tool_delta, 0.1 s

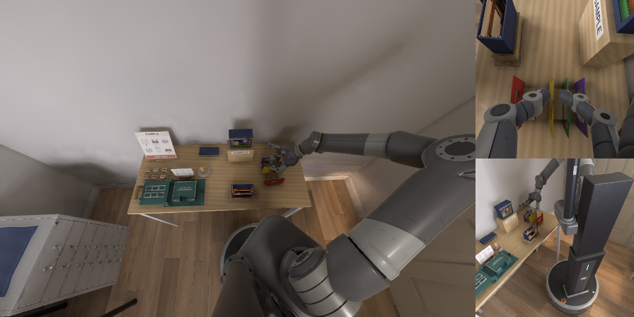R 199 806 412, -54 84 5, 0 -6 100, 12, tips 0 -19 176, 30 123 159, 0 17 178, -30 123 159. Base. Head 40 61. Camera 938, 0 87 48, 100 0 0

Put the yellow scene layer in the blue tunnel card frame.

R490499515499499500499t500501500i500502498m500500500r500502498 B500500500
